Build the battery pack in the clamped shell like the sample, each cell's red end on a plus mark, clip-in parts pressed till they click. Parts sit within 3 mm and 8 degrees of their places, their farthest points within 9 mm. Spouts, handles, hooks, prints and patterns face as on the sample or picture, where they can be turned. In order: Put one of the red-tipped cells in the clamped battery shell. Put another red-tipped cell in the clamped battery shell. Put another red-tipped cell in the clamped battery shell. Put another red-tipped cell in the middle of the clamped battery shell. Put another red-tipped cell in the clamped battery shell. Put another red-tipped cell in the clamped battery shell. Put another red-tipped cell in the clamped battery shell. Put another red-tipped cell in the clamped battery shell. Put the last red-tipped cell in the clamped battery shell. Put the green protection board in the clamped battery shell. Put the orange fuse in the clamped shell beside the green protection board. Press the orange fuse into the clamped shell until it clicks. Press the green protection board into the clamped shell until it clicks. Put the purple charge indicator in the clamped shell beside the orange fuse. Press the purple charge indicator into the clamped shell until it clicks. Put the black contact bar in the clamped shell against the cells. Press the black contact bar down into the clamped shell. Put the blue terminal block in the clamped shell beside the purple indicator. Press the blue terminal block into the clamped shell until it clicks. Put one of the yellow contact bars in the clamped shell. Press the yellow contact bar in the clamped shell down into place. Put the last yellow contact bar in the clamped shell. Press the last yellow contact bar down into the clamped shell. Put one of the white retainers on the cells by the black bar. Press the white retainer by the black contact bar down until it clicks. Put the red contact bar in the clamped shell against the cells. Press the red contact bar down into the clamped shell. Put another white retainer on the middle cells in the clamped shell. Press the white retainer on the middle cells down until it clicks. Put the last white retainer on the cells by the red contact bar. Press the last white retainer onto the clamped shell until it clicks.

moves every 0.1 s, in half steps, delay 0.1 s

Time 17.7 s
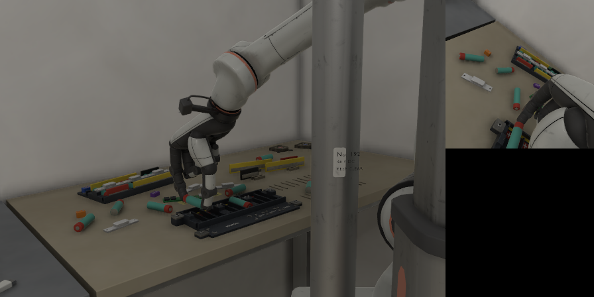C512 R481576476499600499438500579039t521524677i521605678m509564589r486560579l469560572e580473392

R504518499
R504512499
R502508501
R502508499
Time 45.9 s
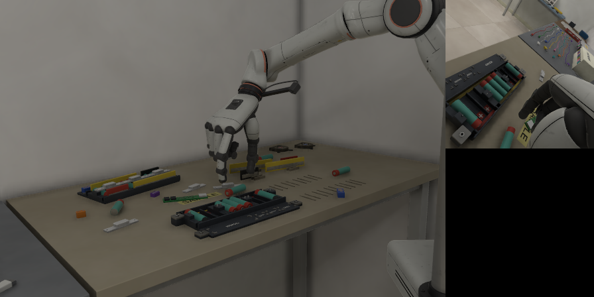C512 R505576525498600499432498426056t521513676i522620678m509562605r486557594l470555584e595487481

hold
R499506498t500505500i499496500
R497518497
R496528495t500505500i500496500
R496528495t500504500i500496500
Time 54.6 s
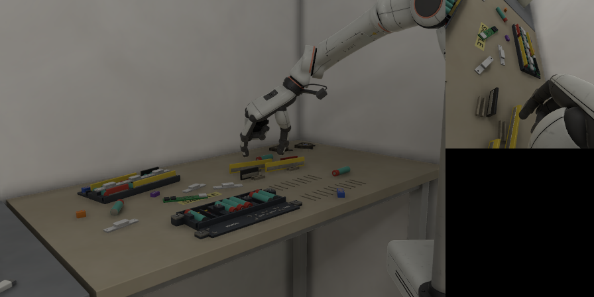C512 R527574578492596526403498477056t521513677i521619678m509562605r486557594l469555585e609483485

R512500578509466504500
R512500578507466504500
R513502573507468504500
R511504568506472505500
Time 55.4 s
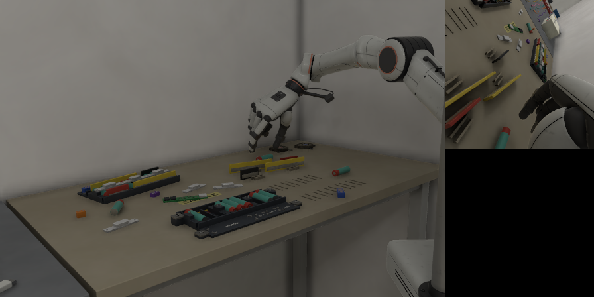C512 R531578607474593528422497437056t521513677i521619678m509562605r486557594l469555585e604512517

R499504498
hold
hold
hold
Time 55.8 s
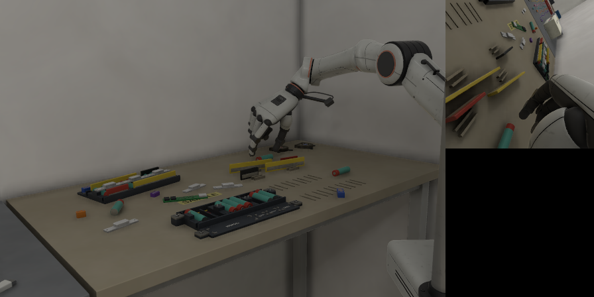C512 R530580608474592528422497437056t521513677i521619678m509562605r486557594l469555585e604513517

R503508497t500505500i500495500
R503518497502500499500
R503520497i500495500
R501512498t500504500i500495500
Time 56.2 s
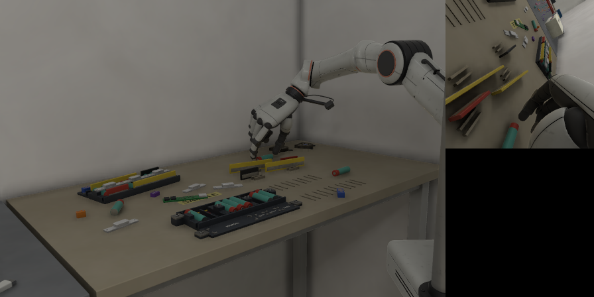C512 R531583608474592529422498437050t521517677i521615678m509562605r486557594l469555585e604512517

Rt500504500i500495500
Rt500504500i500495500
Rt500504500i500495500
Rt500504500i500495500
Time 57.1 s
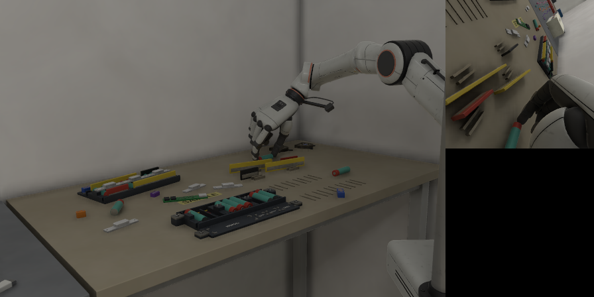C512 R531584608474592529422498437039t521523677i521606678m509562604r486557593l470555584e604512517

R501480498t501511499i501489499m500500495r500500496l501501496
R501460498t501511499m500500495r500500496l501501496
R503448495r500501496
R500454485499504498500m500500496r500501496l500501497
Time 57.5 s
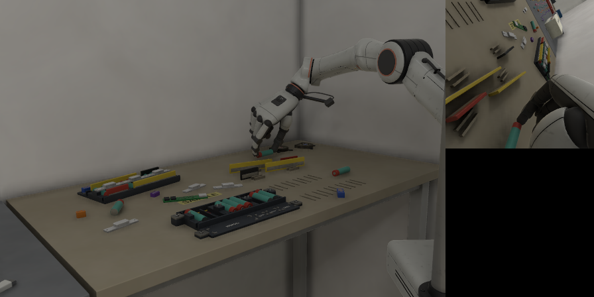C512 R531579608474592529422498437038t521524677i521605678m509561597r486557587l470557578e604512516

R496472472497512497500m500500496r500501496l500501497
R490484451495520497500
R489490432495528497500m500501496r499501496l500501497
R487496420494532495500
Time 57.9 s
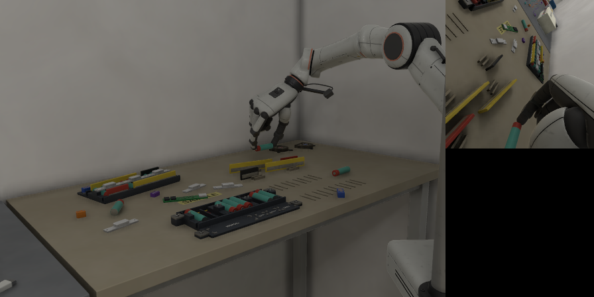C512 R529574600479593529416498446038t521524677i521605678m509561593r486558583l470558575e605503510

R488498416493534496500
R489496418493534498500m500502498r500502499l500501499
R488494416493534498500
R486496417491532498500
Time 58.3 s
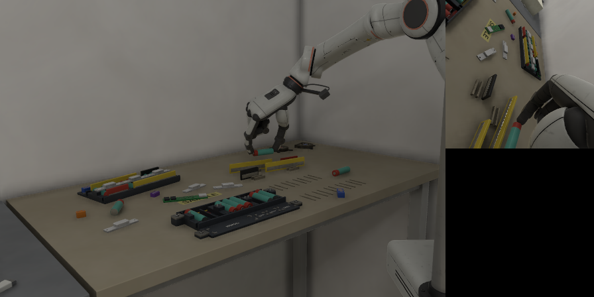C512 R526574582490595528404498471039t522524677i521605678m509563589r486559580l469559573e607487491

R487496418491532498500r499502499
R487496418491534498500
R487496418491534498500
R487498418492534500500
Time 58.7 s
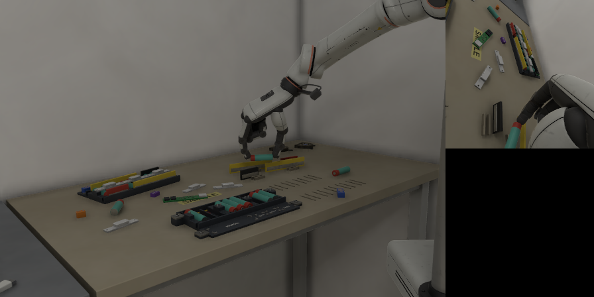C512 R523574565497597523400498496039t522524677i521605678m509564589r485561579l469560572e611479475

R487496418492534500500
R489496420492534500500
R489496420492532500500
R488496424492532502500
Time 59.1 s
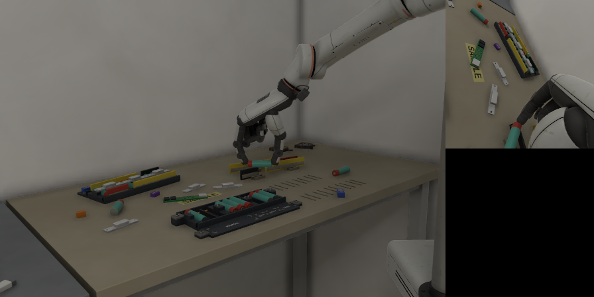C512 R520574547502599517403498523039t522524677i521605678m509564589r485561579l469560572e616474462

R490496430492530502500
R491498432492528502500
R491498432492530502500
R491498432492530502500
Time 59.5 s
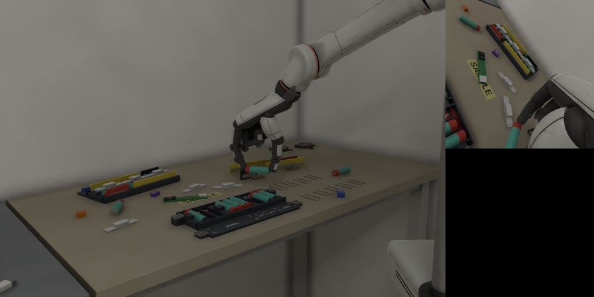C512 R518574531504599511410498544039t522524677i521605678m509564589r485561579l469560572e621473453

R491498434492530502500
R491498434493528504500
R490498430493530504500
R491498428493532504500
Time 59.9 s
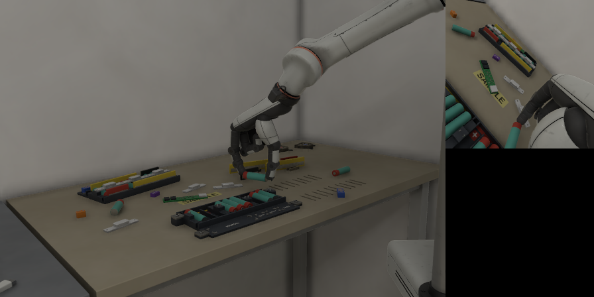C512 R515574516502600505422499563039t522524677i521605678m509564589r485561579l469560572e626472448

R491502434493530504500
R492506444495524504500
R495516462497516503500
R498528480498510501500
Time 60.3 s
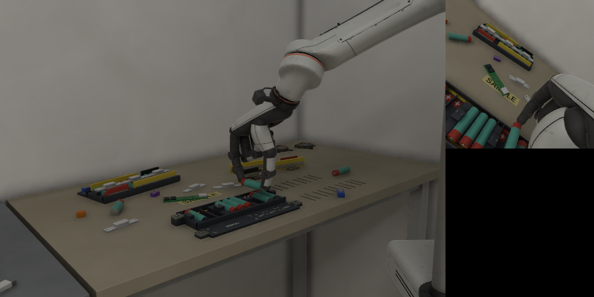C512 R513575502500600501437499577039t522524677i521605678m509564589r485561579l469560572e629472447

R500528494498504501500
R502520499498500501500
R504510501
R502508499
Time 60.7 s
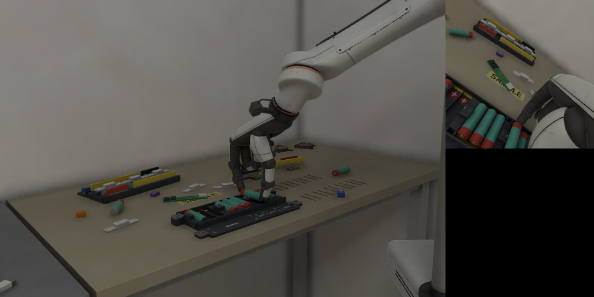C512 R513580500499600500439499579039t521524677i521605678m509564589r485561579l469560572e626472448

R500506500
hold
hold
R502500499t501507499i501494499
Rt500501500i500499500
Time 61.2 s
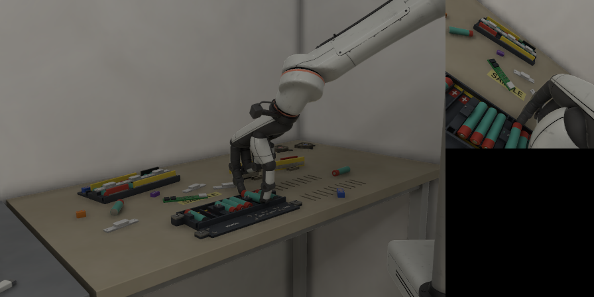C512 R513581500499600500439499579039t521524677i521605678m509564589r485561579l469560572e626472448

R502498499t500499500i500501500
Rt500499500i500501500
R502490499t500498500i500502500
R500480500t500497500i500502500
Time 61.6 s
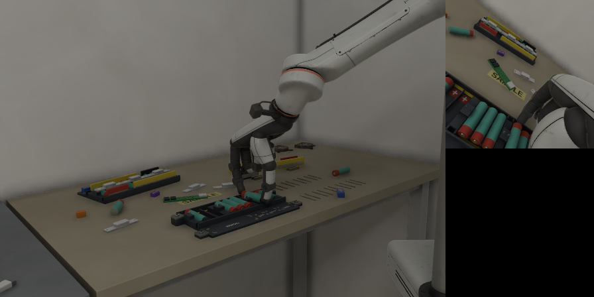C512 R513581500499600500439499579042t521522677i521607678m509564589r485561579l469560572e626472448

R496466501500502500500t500494500i500508500m500498506r500498505l501497503
R490460501500504500500t500491500i500512500m500497510l500498504
R466472499499508502500t500494500m500498512r500497509l501497508
R441486498497514505500m500500509r500499506l501499505
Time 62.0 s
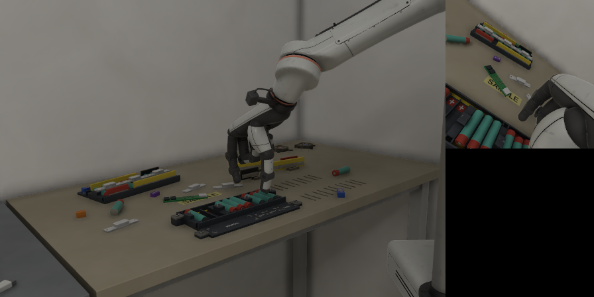C512 R510574500499600500441499581053t521515677i521617678m509561597r485559584l469557576e627472447

R418498499497520505500m500501506r500500505
R403498497496522507500r500500503l501500502
R399498496496524509500m500500502r500500503l500500502
R399498498498524509500r500500503l500500502
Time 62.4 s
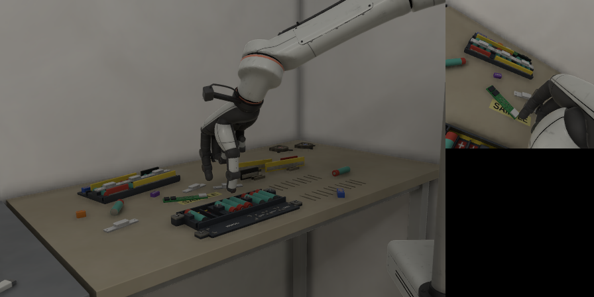C512 R491573500494600497454500589056t521513677i521620678m509562604r486558591l469556581e612474451

R399498498498524509500r500499502l500500502
R397498497499524511500r500499502l501500502
R397500497499524511500
R397500497499524511500l501499501
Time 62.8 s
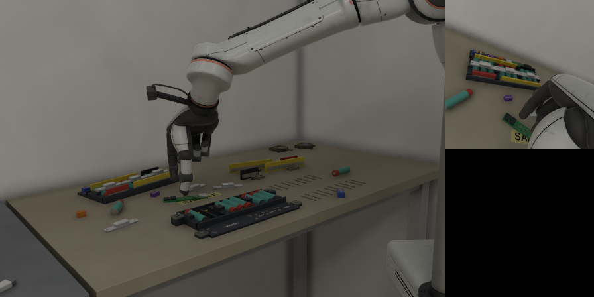C512 R468573499488599497472499596056t521513677i521620678m509562605r486557594l469556584e591481453

R397500497499524511500
R399500496501524510500
R408506498501522510500
R422512498500518508500
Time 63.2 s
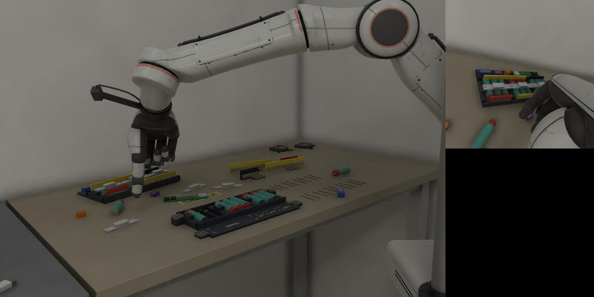C512 R445574499482598499490499600056t521513677i521620678m509562605r486557594l470555584e569496454

R450508500502512506500
R475502499502504506500
R494496500
hold
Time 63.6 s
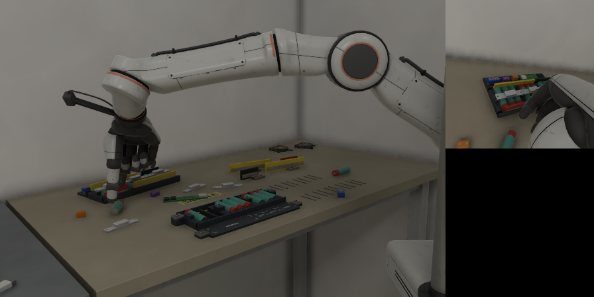C512 R435575499479598502498498600056t521513677i521620678m509562605r486557594l470555584e557509454

hold
hold
R502498499
hold
R502506499t500504500i500495500
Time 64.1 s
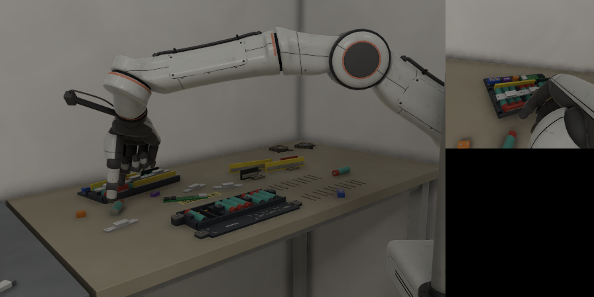C512 R435576499478598501497498600056t521513677i521620678m509562605r486557594l470555584e558508454

R500518500
R500528500t500504500
R502530501t500504500i500495500
R502526501t500504500i500495500
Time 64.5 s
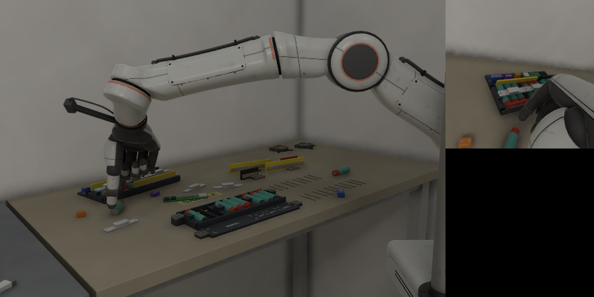C512 R435580499479598501497498600050t521517677i521615678m509562605r486557594l470555584e557509454

R502520499t500504500i500495500
R502512499t500504500i500495500
Rt500504500i500495500
Rt500504500i500494500
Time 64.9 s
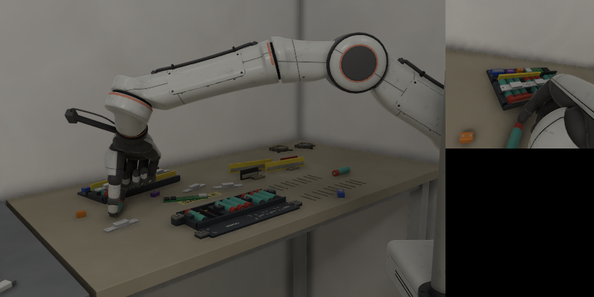C512 R435584499478598501497498600041t521522677i521608678m509562605r486557594l470555584e557510454

Rt501500500i500499500
Rt501504499i501496499r500500499
Rt500508499i501493499m500500496r500500496l500501497
R502494499t500511499i501490499m500499495l501501496
R502488499r500500496
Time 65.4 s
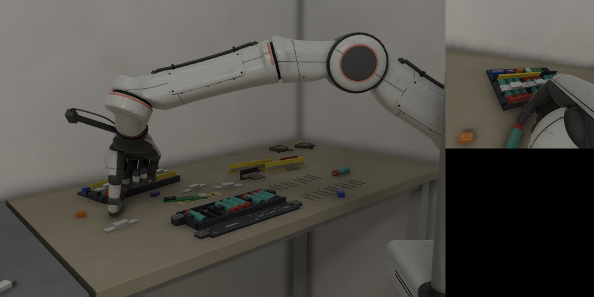C512 R435584499478598501497498600039t521523677i521606678m509562604r486557593l470555584e557510454

R502472501t501511499i501489499m500500495r500500496l501501496
R502452501i501489498m500500495r500500496
R508446498499498498500m500500496r500501496l501501497
R517456493499496496500m500500496r500501496l500501497
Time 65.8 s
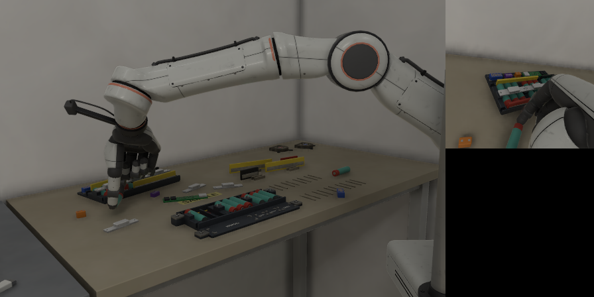C512 R435578499478598502497498600038t521524677i521605678m509561597r486557587l470557578e557509454

R536472487499488496500m500500496r500501496l500501497
R559484481500478494500
R580494473500472492500m500501497r500501497l500501497
R590498465501470489500
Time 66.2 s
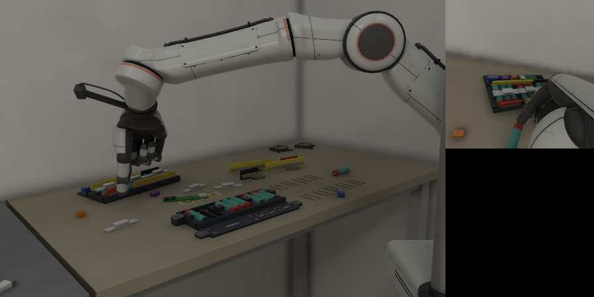C512 R442572496482598499488498599038t521524677i521605678m509561592r486558583l470558575e566499453

R594498464501468489500m500502498r500502498l500501498
R592498465502468487500
R594500466502466487500m500502499r499502499
R594500464503466489500
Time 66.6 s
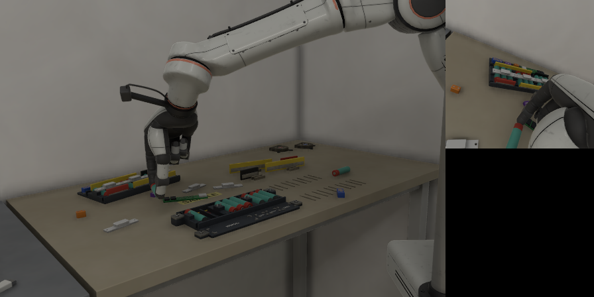C512 R462572488489599498464498593039t521524677i521605678m509563590r486560580l469559572e585484451

R587500469503470489500
R575506472503474489500
R555518480502482491500
R530532489501490496500
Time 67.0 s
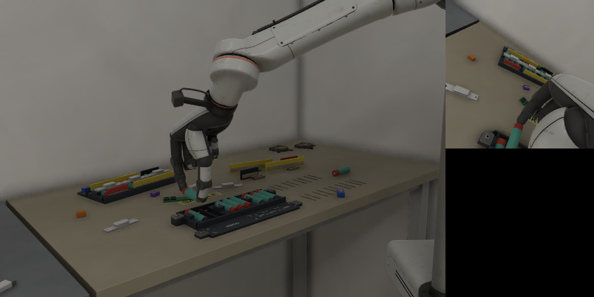C512 R481573481497600500443499582039t521524677i521605678m509564589r486560580l469560572e604476449

R513534496
R506524498499498498500
R502512499
R501508502
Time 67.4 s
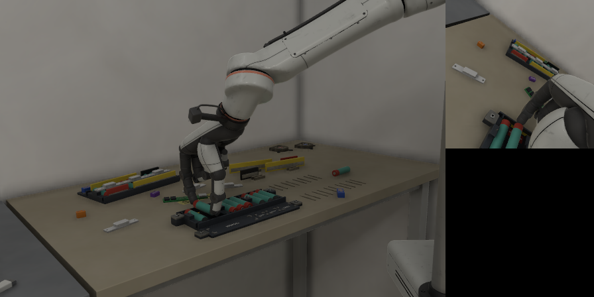C512 R485580479499600500439499579039t521524677i521605678m509564589r486560580l469560572e605475448

R501506502
hold
hold
Rt500508499i501492499
Rt500503500i500497500
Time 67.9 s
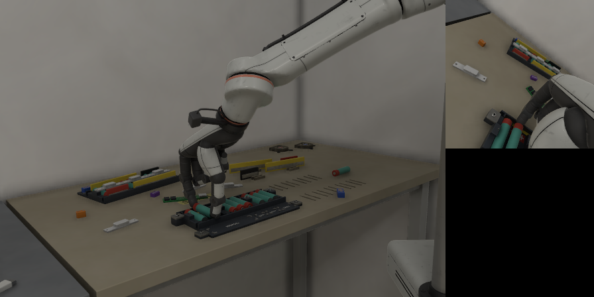C512 R485581479499600500439499579040t521524677i521605678m509564589r486560580l469560572e604476449

R502498499t500499500i500501500
R502494501t500499500i500502500
R502476501t500498500i500502500
R502458499t500498500i500502500
R502456499t500494500i500507500m500498506r500499502l501498504
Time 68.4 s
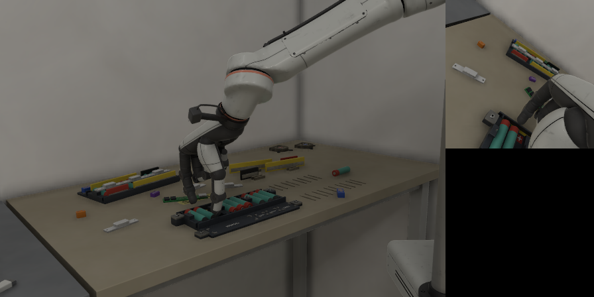C512 R485578479499600500439500579043t521522677i521607678m509564589r486560580l469560572e605475449

R502468499t500491500i500512500m500497510r500497509l500498504
R502484501t500493500m500498511l501497508
Rm500500508r500499504l500499505
Rm500500506r500500503l500500504
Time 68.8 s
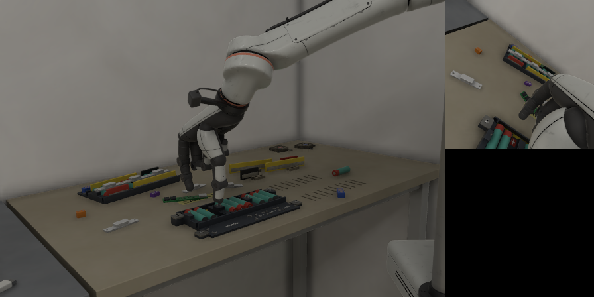C512 R485572479499600500439500579056t521513677i521619678m509562600r486557588l469556579e608475448

Rr500500503l501500502
Rl501500502
Rr500500503l501500502
R501498502r500500503l500500502
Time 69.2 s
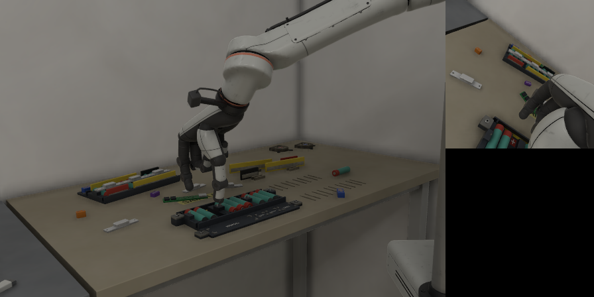C512 R485572479499600500439500579056t521513677i521620678m509561605r486557591l469556582e608475448

hold
Rl501499501
Rl501499501
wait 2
B496497500
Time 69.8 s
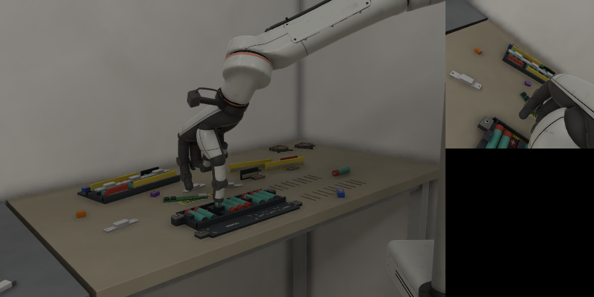C512 R485572479500600500439500579056t521513677i521620678m509561605r486557594l470555585e607475448

B487489500
B476479499
B468471499
B465469499
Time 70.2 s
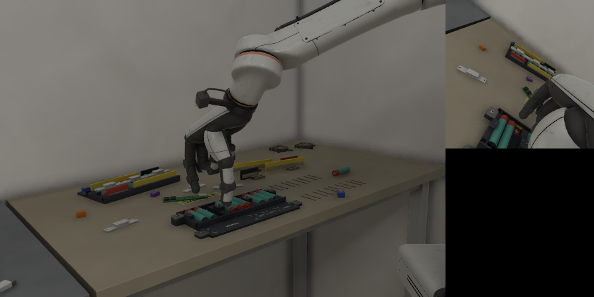C512 R491572472500600500439500579056t521513677i521620678m509561605r486557594l470555585e612475443

B471475500
B483486500
hold
hold
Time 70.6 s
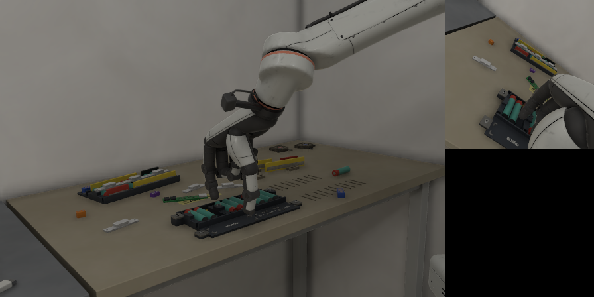C512 R499572460499600501439499579056t521513677i521620678m509561605r486557594l470555585e621475430

hold
hold
hold
hold
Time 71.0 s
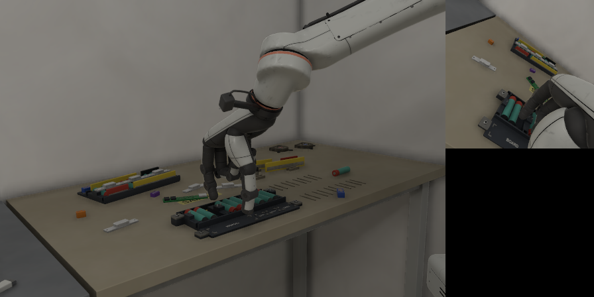C512 R499572461499600500439500579056t521513677i521620678m509561605r486557594l470555585e621475430

hold
R506496505500498500500
R512494513500494500500
R525494530500486500500
R539496549500478500500
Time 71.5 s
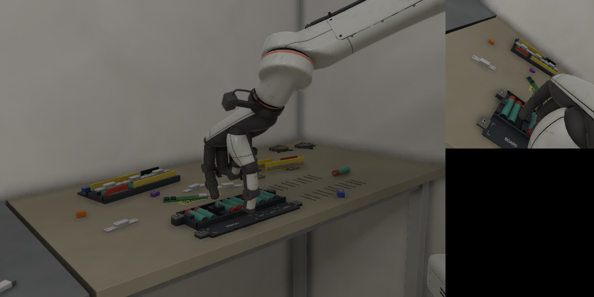C512 R500572462500600500437500578056t521513677i521620678m509561605r486557594l470555585e623475430

R554498565500472500500
R561498572499468502500
R557498569499470502500
R551498560500474500500
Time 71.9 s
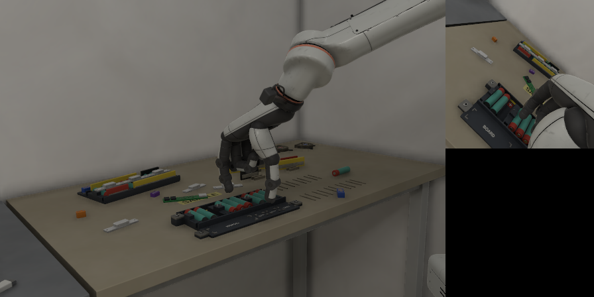C512 R511572475499600500423500563056t521513677i521620678m509561605r486557594l470555585e634473431

R545500554502474499500
R545500554500474500500
R544498552500476500500
R542498550500476500500
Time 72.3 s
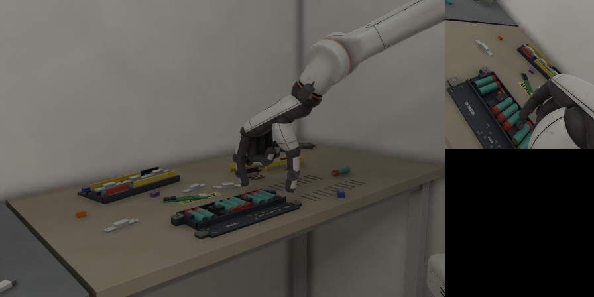C512 R521572488499600500412499547056t521513677i521620678m509561605r486557594l470555585e639472431

R545500554500476500500
R545500556500476500500
R548498557500474500500
R552498564502470499500
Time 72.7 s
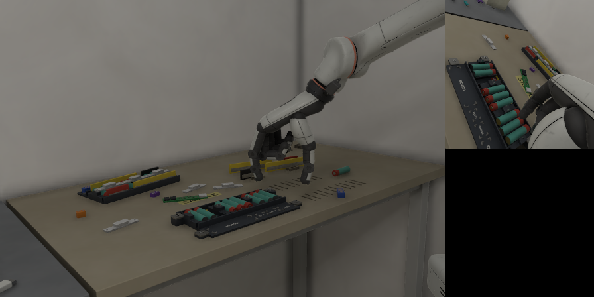C512 R530572500498600500405499530056t521513677i521620678m509561605r486557594l470555585e639472432

R558500571502466499500
R561500574500466500500
R562500576500466500500
R564500577500464500500
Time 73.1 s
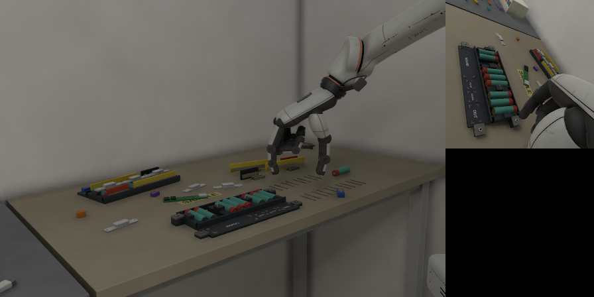C512 R543571515498600501400498506056t521513677i521620678m509561605r486557594l470555585e635473439

R565500579499464498500
R565502579499464498500
R564502577499464498500
R564502577501464496500
